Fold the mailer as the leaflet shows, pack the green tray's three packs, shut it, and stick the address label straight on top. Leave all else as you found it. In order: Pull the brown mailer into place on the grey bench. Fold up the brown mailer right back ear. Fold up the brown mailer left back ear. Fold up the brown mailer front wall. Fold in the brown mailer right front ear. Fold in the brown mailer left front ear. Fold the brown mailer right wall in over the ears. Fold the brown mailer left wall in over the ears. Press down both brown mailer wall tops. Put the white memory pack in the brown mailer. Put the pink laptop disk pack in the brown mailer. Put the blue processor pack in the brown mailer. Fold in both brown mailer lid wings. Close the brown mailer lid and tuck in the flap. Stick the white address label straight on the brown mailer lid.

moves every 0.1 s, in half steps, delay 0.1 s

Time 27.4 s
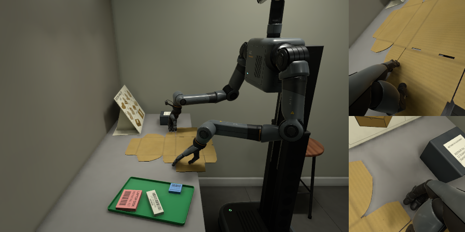C521 R496655595505583445469554579062t517508624i527586625m506586625r484585621e591595607 L523659490517598491588481456059t525428603i533357597m506348601r478356597e618597455

Lm500500501
Rr500505500 L503502503m500504506
Rr499506500 Lm500504506
R500506502499500496500m500502500 L502498500m500505506
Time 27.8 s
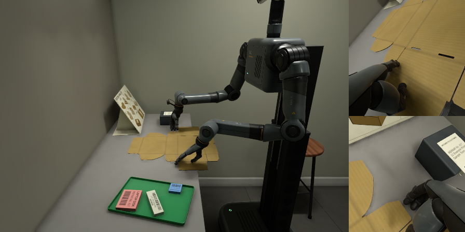C521 R498655597505583445469554579062t517508624i527586625m506586625r484586621e594596608 L525659492518598491588480456059t525428603i533357597m506347601r478356597e620597456

R490496508499508486500 L502482502
R478484513499516478500 L506464509m500502502e503502503
R467482509500514480500r500502500 L517460539500506500500m500499498
R466488503499508486500m500499500r500497500 L534468572501510504500
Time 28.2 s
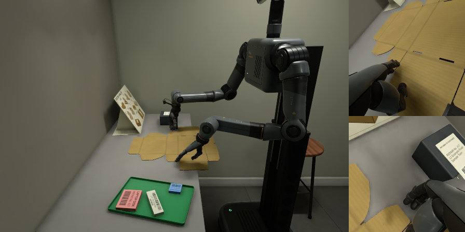C521 R495653599510582444481557580063t517508624i527586625m506588625r483591621e588594608 L526654494518598491587480456058t525428603i533357597m506350605r478356597e621597456

R478492501r500496500 L547480592501510506500m500498497
Rr500496500 L550490598503510505500m500498498
Rm500499500 L550500600503508503500
L547512594503508503500
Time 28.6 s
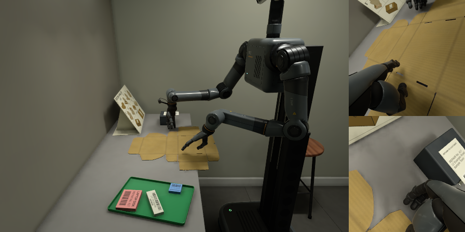C521 R491651599512581443485558580062t517508624i527586625m506587625r484587621e580592606 L536651513514599492584484449059t525428603i533357597m506347602r478356597e627598462

L537534578
L528550555500504502500
L517550529
L506540509502500502500e497500495
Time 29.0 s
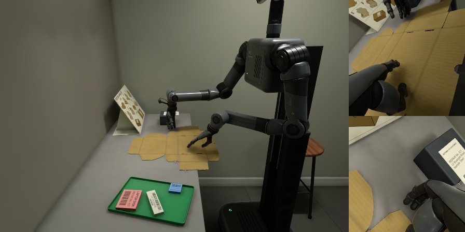C521 R491652599512582443485558580062t517508624i527586625m506587625r484587621e580592606 L543658528512599491583486446059t525428603i533357597m506347601r478356597e630599469

L502528498506500511500e509496484
L505528495508500519500m500502502e528492486
L505528497507500523500m500504504
R498502500 L503528497504500526500t500502503m500505506
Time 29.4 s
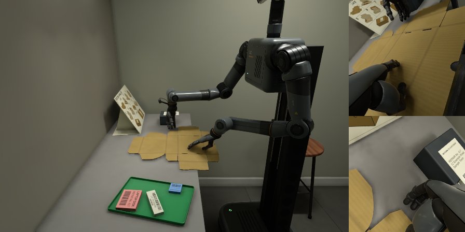C521 R491651598512582443485558580062t517508624i527586625m506586625r484587621e580591606 L543663529500600497584498446059t525427602i533357597m506345599r478356597e633598467

L502526498500500527500m500507508
L501524496499500525500t501501503m500509510e531494520
L499526496497498525500t501501503m500510510e528494525
L499526496497498523500e526494535
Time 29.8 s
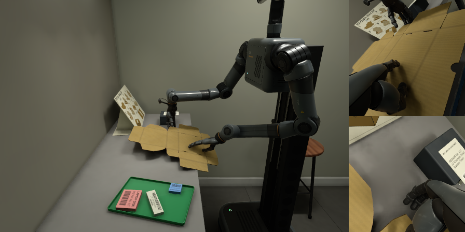C521 R491651599512582443485558580062t517508624i527586625m506586625r484587621e580591606 L543666529479598500582518446058t525427603i533357596m506347601r478356597e642596470

L501522496499500513500t500503504m500509509e517496529
L501516496e503500512
Le496502501
hold
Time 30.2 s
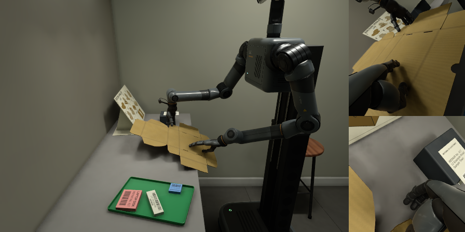C521 R491651599512582443485558580062t517508624i527586625m506586625r484587621e580591606 L542668529468595500580527446057t526427604i533357597m506348603r478356597e646595475

hold
hold
R498502500
hold
R498502500
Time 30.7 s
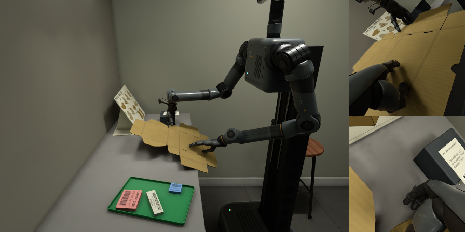C521 R491652599512582443485558580062t517507624i527586625m506586625r484587621e580591606 L542668529468595501580527446057t526427604i533357597m506349603r478356597e646595475

hold
hold
R500502482
R502502461
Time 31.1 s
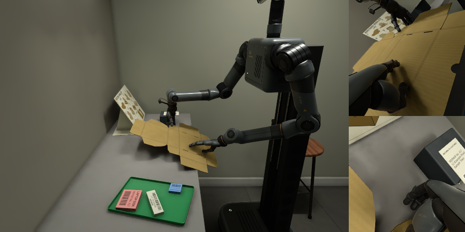C521 R491652598512582443485558580062t517507624i527586625m506587625r484587621e580591606 L542668529468595501580527446057t526427604i533357597m506349603r478356597e646595475

R504504452
R502504454500498500500e502504489 L501510496
R500504471 L501502496496498480500
L505494497496496464500
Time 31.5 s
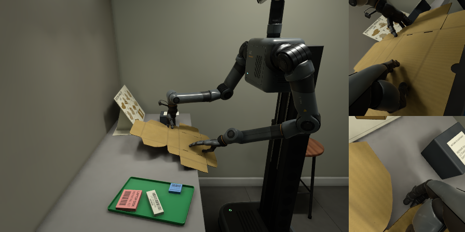C521 R492652589513582444484558580062t517507624i527586625m506586625r484587621e581592603 L542668529470595501580526446057t526427604i533357597m506349603r478356597e646595475

L507492496493498457500
R498498498 L505492495490500455500
R500488490504500499500 L505494493488500455500
R500476480506500501500 L505498495487500458500t498502498m500498498
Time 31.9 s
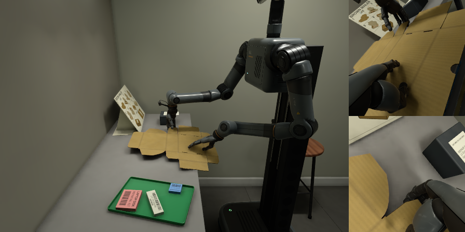C521 R492652588513582444484558580062t517507624i527586625m506586625r484587621e581592603 L544664529495600498584503446057t526427604i533357597m506348603r478356597e635597463

R499464466 L507504494489500470500t496504499m500498498
R498462455502500502500 L507510494494500481500t495506500m500499499
R497470447502500500500 Lt495508504m500503504
R498482445504500499500e489496488 Lt496508507m500507508
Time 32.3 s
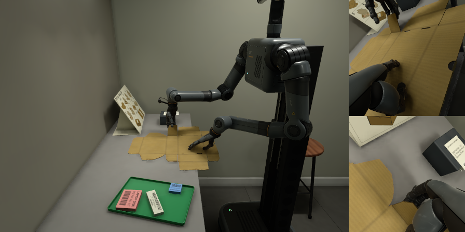C521 R492645580512584447484555582063t517507624i527587625m506586625r484587621e580593600 L545662529509599495584490447062t523429601i533357596m506343596r478356597e629598462

R499496439506500501500i500498500e487494497 Lt501501503m500509510r500500501
R499508439511500502500e485492499
R499522441513500503500i500497500e482492494
R499532447513500503500e484494485
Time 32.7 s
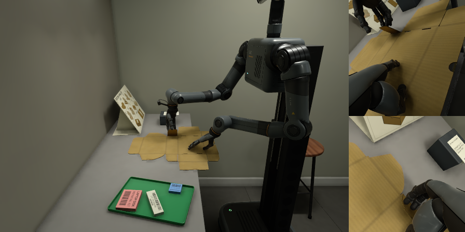C521 R492644568511587452483549586063t517507624i527587625m506586625r484587621e577592598 L545662529508599495584490447062t523430603i533357596m506345598r478355597e628598462

R500544455515500503500e481492486
R500548463517500502500e481490486
R500534482513500503500
R498508492502500502500
